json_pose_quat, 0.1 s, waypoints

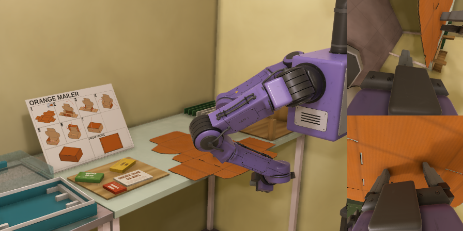R 548 -40 836, 8 4 -100, 46 -89 0, 92. L 298 58 797, 71 -42 -57, 34 -51 79, 0. Base. Camera -596 1466 1554, 65 -70 -29, -73 -69 1
{"right": {"position": [0.548, -0.040, 0.836], "rotation": [0.010, -0.971, -0.234, -0.045], "gripper": 0.092}, "left": {"position": [0.298, 0.058, 0.797], "rotation": [0.368, 0.821, 0.335, 0.281], "gripper": 0.000}, "base": [0.000, 0.000, 0.000]}

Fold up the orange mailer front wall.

{"right": {"position": [0.547, -0.041, 0.827], "rotation": [0.009, -0.971, -0.234, -0.044]}, "left": {"position": [0.340, 0.043, 0.787]}}
